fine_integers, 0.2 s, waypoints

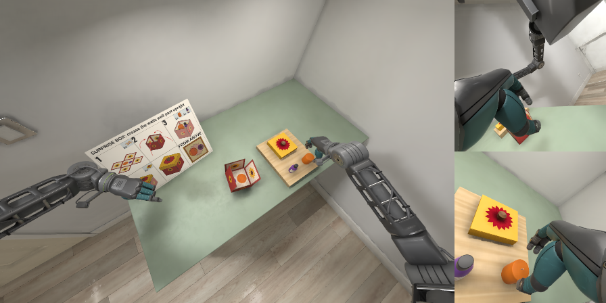R 551 -398 101, 2 -15 -99, 99 10 0, 59, tips 15 10 124, 23 83 125, 6 84 125, -10 40 66. L 325 257 183, -14 -60 -79, 14 77 -62, 20, tips 15 -23 124, 15 -72 126, 6 -43 74, -10 -41 66. Base. Head 0 62. Camera 224 0 734, 47 0 -88, 0 -100 0
55143,-39812,10102,20270,22463,-1447,5858,1523,1001,12436,2339,8336,12548,592,8383,12482,-979,4016,6587,32519,25697,18270,-2728,-28783,9916,1952,1490,-2321,12401,1508,-7197,12585,639,-4347,7421,-979,-4061,6567,0,0,0,1,10833

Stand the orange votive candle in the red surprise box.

54532,-40278,7192,20255,22471,-1452,5889,1534,987,12435,2338,8354,12549,591,8400,12485,-980,4039,6604,32501,25673,18282,-2673,-28751,9888,2001,1481,-2278,12462,1504,-7162,12580,635,-4343,7425,-977,-4061,6576,29,-49,4,30,10824
